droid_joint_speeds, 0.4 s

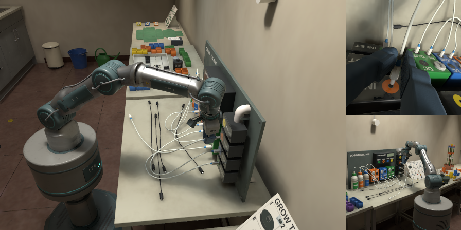R joints 5 48 45 17 90 -29, 728 12 231, -3 30 -95, -39 87 29, 11. Torso joints 85. Base. Camera 821 -759 849, -24 79 -56, 96 30 1

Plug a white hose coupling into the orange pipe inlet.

[-0.02, 0.11, -0.21, 0.00, 0.10, 0.03, 1.00, 0.000, 0.000, 0.000, 0.000]
